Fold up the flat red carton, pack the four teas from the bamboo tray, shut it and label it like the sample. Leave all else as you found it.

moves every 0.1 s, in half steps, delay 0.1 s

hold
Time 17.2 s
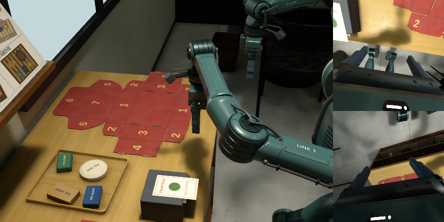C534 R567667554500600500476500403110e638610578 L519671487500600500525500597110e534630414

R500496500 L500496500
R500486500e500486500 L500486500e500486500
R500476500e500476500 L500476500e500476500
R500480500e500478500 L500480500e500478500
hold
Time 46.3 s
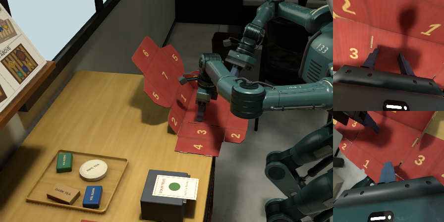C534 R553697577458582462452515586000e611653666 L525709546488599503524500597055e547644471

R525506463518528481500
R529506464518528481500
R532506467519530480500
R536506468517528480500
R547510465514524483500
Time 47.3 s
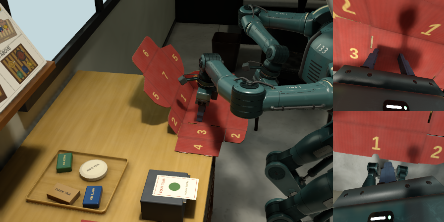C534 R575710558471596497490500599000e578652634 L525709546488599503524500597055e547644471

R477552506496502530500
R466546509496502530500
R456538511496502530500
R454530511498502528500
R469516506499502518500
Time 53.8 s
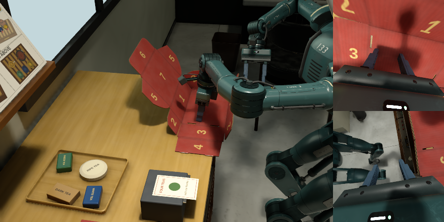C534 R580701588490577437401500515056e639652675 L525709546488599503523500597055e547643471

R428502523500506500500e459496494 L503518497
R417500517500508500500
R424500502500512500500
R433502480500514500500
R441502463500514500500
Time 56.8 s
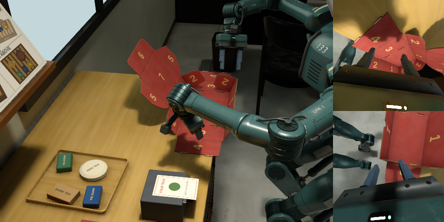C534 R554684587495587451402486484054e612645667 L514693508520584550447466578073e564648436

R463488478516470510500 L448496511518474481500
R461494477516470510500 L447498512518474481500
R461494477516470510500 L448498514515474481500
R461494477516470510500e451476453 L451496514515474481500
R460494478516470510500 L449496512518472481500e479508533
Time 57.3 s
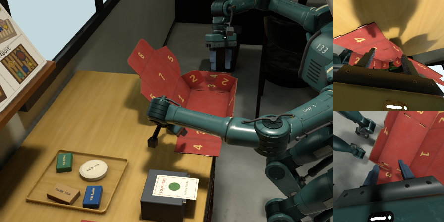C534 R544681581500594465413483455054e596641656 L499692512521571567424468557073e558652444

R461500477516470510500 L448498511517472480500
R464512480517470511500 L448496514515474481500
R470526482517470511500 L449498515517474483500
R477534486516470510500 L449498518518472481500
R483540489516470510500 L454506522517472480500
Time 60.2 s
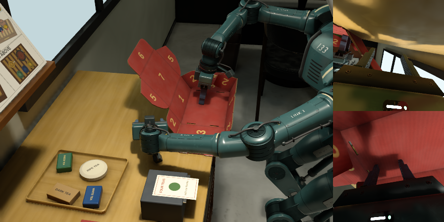C534 R528708572488599503477500403054e577644631 L479700528494536593400499494073e554667457

L563502486499524499500
L566502497501526499500
L563498513504528498500
L554496524510528498500
L545494537514528497500
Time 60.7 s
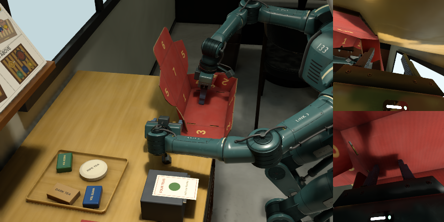C534 R528708572488599503477500403054e577644631 L497699527517534593402499518076e557668450

L535494545515526495497
L524492556517524494500
L514494558514518494488
L511498541508510497500
L512500520504502498485
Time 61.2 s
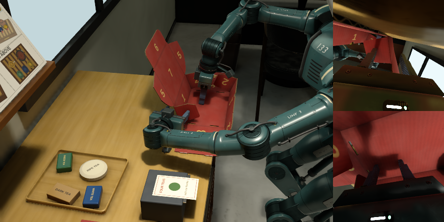C534 R528708572488599503477500403054e577644631 L504697540537520591408499538061e553672463

L513502510e502494483
L511502508499500499485e503494486
L510502510
L509502508500500500490
L507502507500500500488
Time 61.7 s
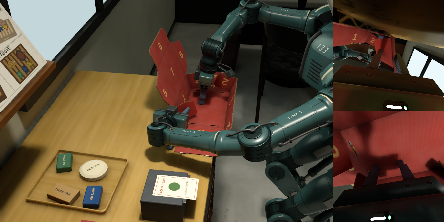C534 R528708572488599503477500403054e577644631 L508697543538519590408500539037e553672461

L507504507500500500479
L506504506
hold
L501502501
L500502500500500500529
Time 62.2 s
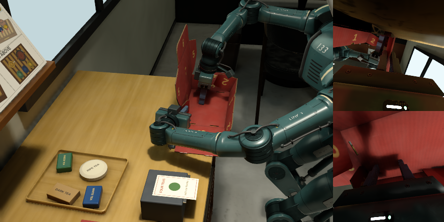C534 R528708572488599503477500403054e577644631 L510697544538519591408499539011e554672460

L494502497
L487502493500500500540
L480502489500500500540
L474502484500500500540
L477502478497500500535
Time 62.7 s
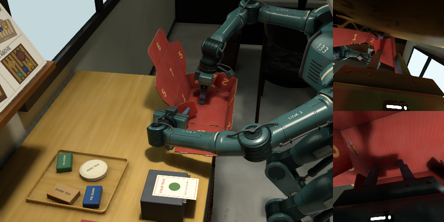C534 R528708572488599503477500403054e577644631 L507697542538519591408499539045e554672461

L482504469494498500500
L484506462492490503500
L489506454487484505490
L514494442483488506500
L542480430480496506500
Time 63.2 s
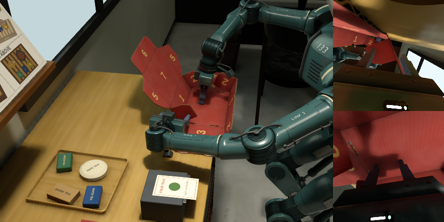C534 R528708572488599503477500403054e577644631 L503698534531526591405500533072e555670456

L559474427479500508500
L566476431477500506500
L574480443477500506500e561456419
L582484454479502505500e566460428
L591488465479502505500e568468438
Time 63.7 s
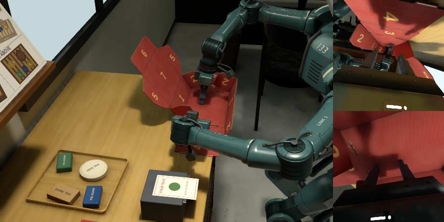C534 R528708572488599503477500403054e577644631 L519692515526546585405499530057e569660431

L597490474477502506500e570472445
L597492480479502508500e567474453
L594498482480502506500e563474460
L595510488479502505500e557482472
L588528498479502505500
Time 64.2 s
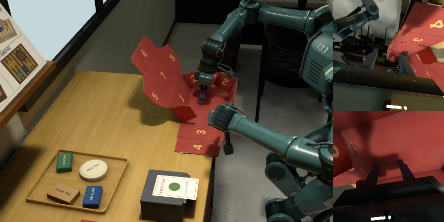C534 R528708572488599503477500403054e577644631 L545689508523563574405499531057e588652416

L565558516477502506500
L540572527479502505500
L519550521487502502500
L504518507
L500502500500500500500
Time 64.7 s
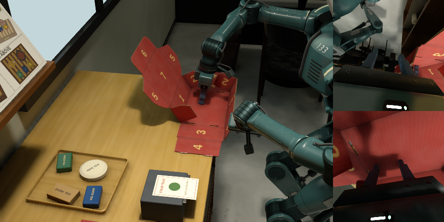C534 R528708572488599503477500403054e577644631 L561702511520577561405500532057e591652415

hold
L493502502
L466502506500494500500
L441502513500490500500
L430502521500488500500
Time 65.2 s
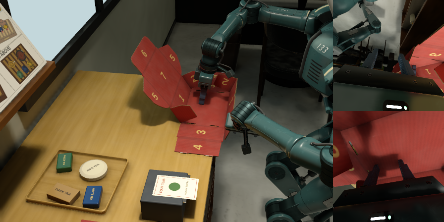C534 R528708572488599503477500403054e577644631 L557702512518577562404499529057e590652415

L433502530500486500500
L446500545500486500500
L463500559500486500497
L484502568500486500500e455498532
L501502568500486500488
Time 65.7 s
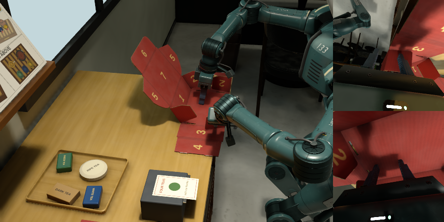C534 R528708572488599503477500403054e577644631 L544702524511577563401500517054e577655423

L505502552500488500500
L504502534500492500482
L503500523500494500500
L502500518501496499490
L502502513501500499483
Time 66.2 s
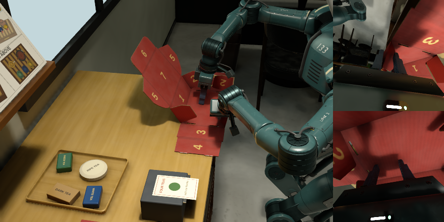C534 R528708572488599503477500403054e577644631 L545702534505577564400500508024e570654429

L502502510
R500512500
R503506500 L500502503
R507504498500500500500 L506502500500498500500
R514504497500498500500 L511500497
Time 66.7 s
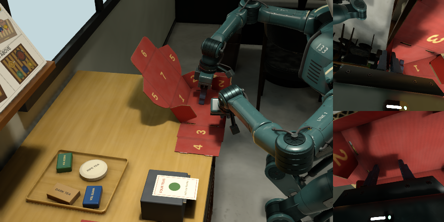C534 R528708572488599503477500403054e577644632 L546702536506576564400500508011e569655430

R518506495 L515500495
R517506497 L514500497500498500528
R511514500 L507502493
R506520500 L498502482500500500540
L494502469500506500532
